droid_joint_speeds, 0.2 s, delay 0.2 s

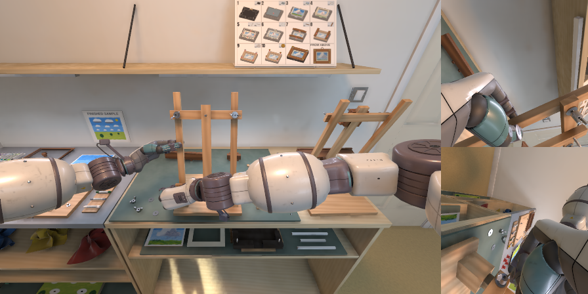R joints 111 30 -105 114 17 -27 -10, 706 168 981, 86 29 -42, -37 92 -14, 0, tips 30 54 100, 25 62 154, 8 54 93. L joints 110 62 -105 101 -126 -21 -42, 792 160 1121, 6 -98 20, -96 0 27, 1, tips 22 -44 153, 24 -74 155, 9 -56 79. Torso joints 460. Base. Head 0 30. Camera 217 1 1443, 87 0 -50, 0 -100 0

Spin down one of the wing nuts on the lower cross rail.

[0.05, 0.13, -0.03, 0.06, 0.04, 0.07, -0.04, 1.00, 0.000, 0.000, 0.000, 0.000, -0.005, -0.002, 0.000, 0.000, 0.000, 0.00, 0.00, 0.00, 0.00, 0.00, 0.00, 0.00, 1.00, 0.000, 0.000, 0.000, 0.000, 0.000, 0.000, 0.000, 0.000, 0.000, 0.000, 0.000, 0.000, 0.00, 0.00, 0.00]
